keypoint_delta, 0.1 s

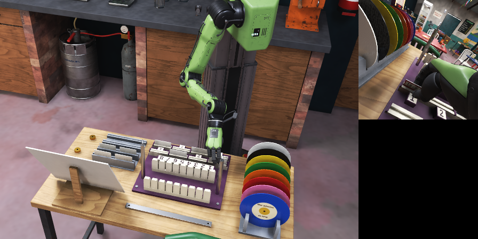R 210 1121 1205, 12 98 -14, -24 -11 -97, 12, tips 15 34 125, 23 60 125, 6 61 125, -10 41 61. Base. Camera 1956, 2 60 80, 100 -4 0

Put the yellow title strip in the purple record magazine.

R500500500501500504499499495t500499500i501500500r500499504 B500500500
